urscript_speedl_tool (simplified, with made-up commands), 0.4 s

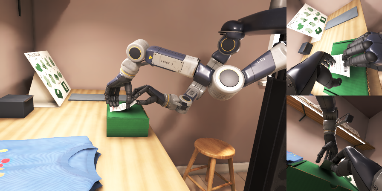R -25 221 816, -87 41 -28, -43 -90 1, 0, tips 15 43 123, 21 52 125, 6 54 125, -11 46 119, -28 51 110. L -70 229 781, 8 99 -8, 71 -11 -70, 54, tips 15 -12 125, 21 -82 126, 4 -81 126, -13 -81 122, -28 -83 109. Base. Camera 331, 2 23 97, 100 -7 0

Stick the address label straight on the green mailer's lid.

right: speedl(in_tool([0.000, 0.000, 0.000, 0.00, 0.00, 0.00]), a=5)
right: rq_move(255)
right: set_thumb([0.003, 0.000, 0.000])
right: set_index([0.000, 0.000, 0.000])
right: set_middle([0.000, 0.000, 0.000])
right: set_ring([0.000, 0.000, 0.000])
right: set_little([0.000, 0.000, 0.000])
left: speedl(in_tool([0.011, -0.010, 0.040, 0.00, 0.00, 0.00]), a=5)
left: rq_move(111)
left: set_thumb([0.000, 0.000, 0.000])
left: set_index([0.002, 0.000, 0.000])
left: set_middle([0.000, 0.000, 0.000])
left: set_ring([0.000, 0.000, 0.000])
left: set_little([0.000, 0.000, 0.000])
set_base([0.000, 0.000, 0.000])
